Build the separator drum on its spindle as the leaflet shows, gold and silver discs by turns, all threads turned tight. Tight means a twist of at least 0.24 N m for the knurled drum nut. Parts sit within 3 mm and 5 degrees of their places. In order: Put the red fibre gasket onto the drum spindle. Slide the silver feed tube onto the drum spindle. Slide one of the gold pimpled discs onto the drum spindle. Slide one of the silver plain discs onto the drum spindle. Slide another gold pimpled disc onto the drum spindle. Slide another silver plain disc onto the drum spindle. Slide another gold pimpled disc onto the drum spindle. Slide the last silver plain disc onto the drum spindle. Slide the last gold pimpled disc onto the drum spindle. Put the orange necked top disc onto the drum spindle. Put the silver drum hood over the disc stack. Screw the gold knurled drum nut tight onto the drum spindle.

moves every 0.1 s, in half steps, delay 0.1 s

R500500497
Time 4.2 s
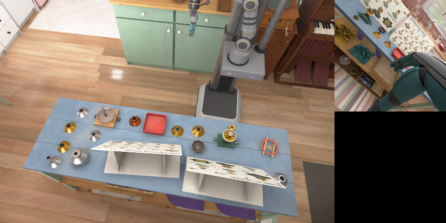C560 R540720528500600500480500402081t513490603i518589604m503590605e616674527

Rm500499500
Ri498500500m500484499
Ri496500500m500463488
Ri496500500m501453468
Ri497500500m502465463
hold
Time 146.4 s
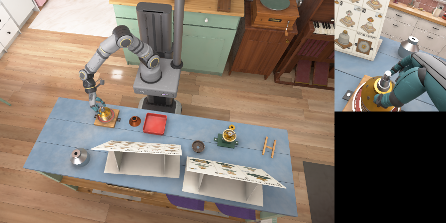C560 R403768416545588486470500405029t513511605i512568605m505537562e446682467

R513432500500492500500
R540460499500484500500
R568496496500476500500
R590530493500468500500
R606554493500462500500
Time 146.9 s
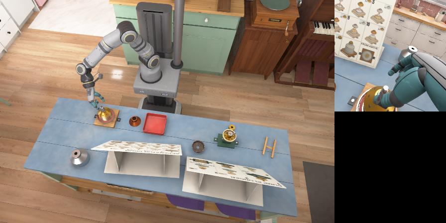C560 R408758416546588489477500403030t513510605i512569605m505537562e451679470

R617568492500458500500
R622574493500456500500
R623574494500454500500
R620574494502456501500
R607564494500460500500
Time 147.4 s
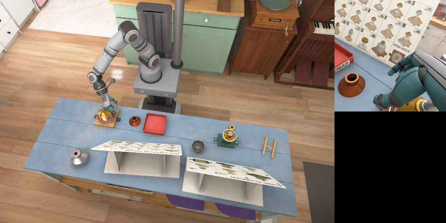C560 R429770416547588502504500400030t513510605i512569605m505537562e453679468

R588554496500468500500
R562538496500478500500
hold
hold
hold
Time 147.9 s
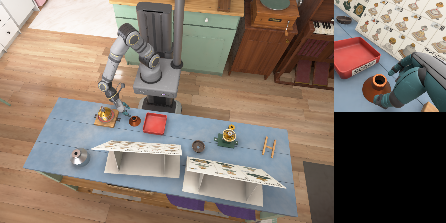C560 R443778415546588510521500402030t513510605i512569605m505537562e453679465

hold
hold
R506512489
R512522479501500498500
R519534469
R522542464
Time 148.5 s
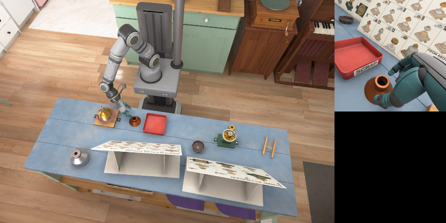C560 R445780414546588510522500402030t513510605i512569605m505537562e452680463

R519542469
R513542477
R506538487
R503534493
R501526496
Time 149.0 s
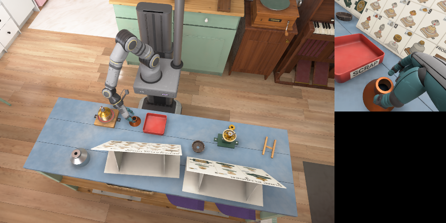C560 R448787410546588511522500402030t513510605i512569605m505537562e449684458

hold
hold
Rt500503500i500497500
Rt500505500i500495500
Rt500505500
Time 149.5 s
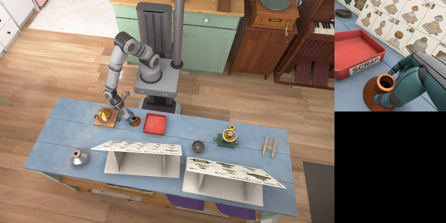C560 R448789410546588510522500402028t513511605i512567606m505537562e448685457

Rt500505500i500495500
Rt500504500i500494500
Rt500504500i500494500
Rt500501500i500498500
Rt500505499i501494499m500500499
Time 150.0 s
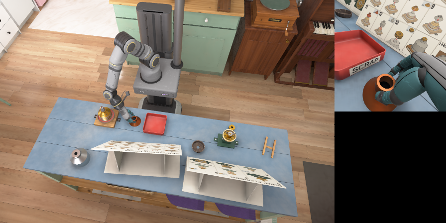C560 R448789410546588510522500402021t513516605i512562606m505537562e448685457

Rt501510498i502490498m500500497
hold
Rt501511498i501489498m500500497
Rm500500497
hold
Rm500500497
hold
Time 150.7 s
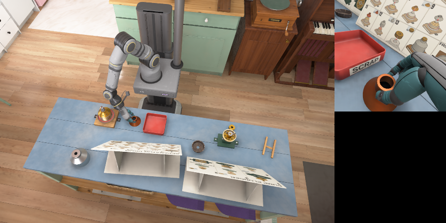C560 R448790410546588510522500402019t513517604i513560606m505537556e448685457

hold
R497488497m500500498
R490470500500502500500
R470444502500508500500
R447424506500516500500
R421404508500524500500
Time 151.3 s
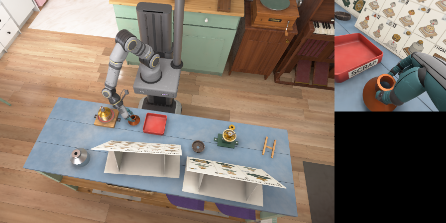C560 R445783410546588509519500402019t513517604i513560606m505537554e451682461

R406392512500528500500
R398384512500530500500
R393380514500532500500
R393380514501532498500
R391386515501532498500
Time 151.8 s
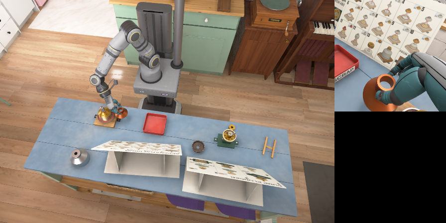C560 R427762412547588500500500400019t513517604i513560606m505537554e456677470

R388408515501530498500
R382436516500528500500
R395478516502524501500
R415514513500518500500
R445544507500512500500
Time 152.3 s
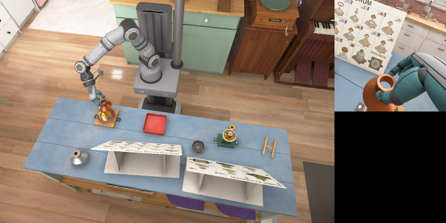C560 R407750415547588492483500401019t513517604i513560606m505537554e452678470

R469556503
R487548500
hold
hold
hold
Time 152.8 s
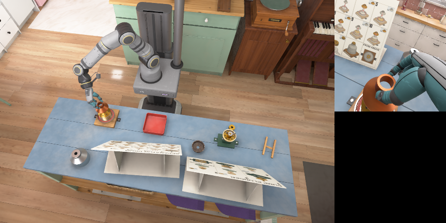C560 R404757415546588490480500402019t513517604i513560606m505537554e448680468

hold
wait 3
R500514497
R500526497
R500540497
R498548499
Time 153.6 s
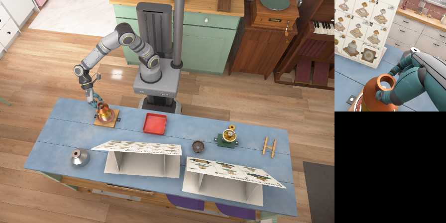C560 R404760415546588490480500402019t513517604i513560606m505537554e447681467

R498546499
R498540499
R500534497
R500528497
R500522497
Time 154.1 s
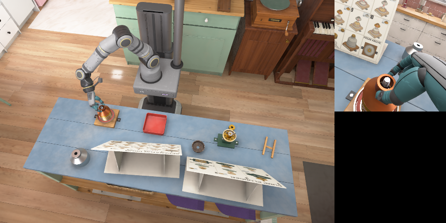C560 R404766415546588490480500402019t513517604i513560606m505537554e445683466

hold
hold
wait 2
Rt501508499i501492499m500501499
Rt500503500i500497500m500500499
Rt500499500i500501500m500499500
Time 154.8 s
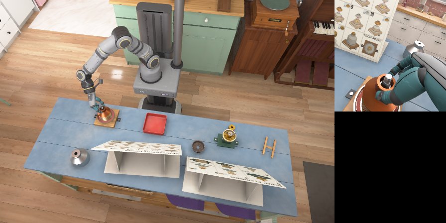C560 R404768415546588490480500402020t513517605i513561606m505538553e444683465

R498502499t500499500i500501500m500499501
Rt500498500i500502500
Rt500498500i500502500
Rt500495500i500506500m500500501
Rt500496500m500500505
hold
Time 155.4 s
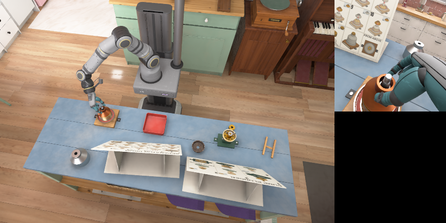C560 R404768415546588490480500402027t513512605i512566606m505537554e444683465

Ri500501500m500500505
Rm500500504
Rm500500503
R498498499m500500502
R496484499
